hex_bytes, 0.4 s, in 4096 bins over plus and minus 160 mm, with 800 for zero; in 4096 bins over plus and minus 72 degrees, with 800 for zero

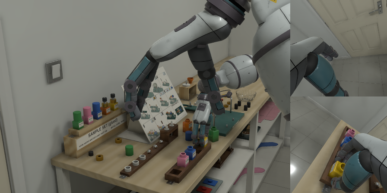R 233 681 1448, 0 100 -1, -50 -1 -87, 42, tips 21 27 153, 33 90 155, 8 90 155. L 49 215 595, 0 100 0, 100 0 -3, 119, tips 21 14 152, 30 -130 154, 6 -130 154. Base. Camera 733, -1 31 95, 100 3 0

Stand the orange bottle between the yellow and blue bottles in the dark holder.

7FE7FA73E8008008079DE80C8097FF8007F080080C7F1800800800800800800800000800800800800800800800800800800800800
